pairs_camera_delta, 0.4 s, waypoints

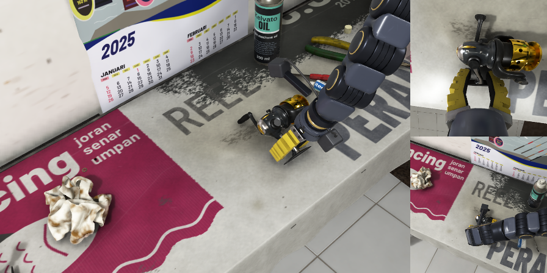R 138 14 729, -28 44 85, 79 -40 47, 30. Camera 564, -6 -69 -72

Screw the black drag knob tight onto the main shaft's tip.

position x=+1 y=+0 z=+0 rotation rx=+0.0 ry=-0.4 rz=-0.4 grip=-20
